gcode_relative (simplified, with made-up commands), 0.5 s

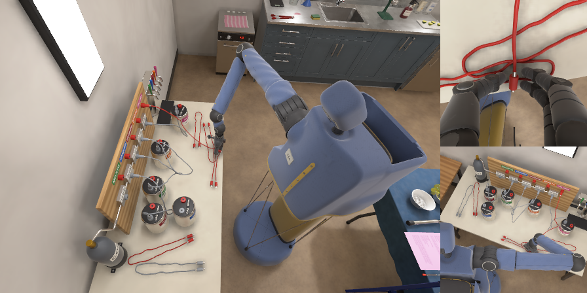R 307 -549 25, 0 0 -100, -57 -82 0, 28, tips 0 -26 176, 15 24 178, -15 25 178. Base. Camera 657 349 1460, -21 -53 -82, -95 29 6

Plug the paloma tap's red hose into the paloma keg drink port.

G91 G1 X-0.2 Y0.5 Z-3.8 A0.0 B0.0 C0.0 S12.7
M100 (thumb) 0.0 7.0 0.0
M100 (index) 0.0 -11.1 -0.3
M100 (middle) 0.0 -7.6 -0.1
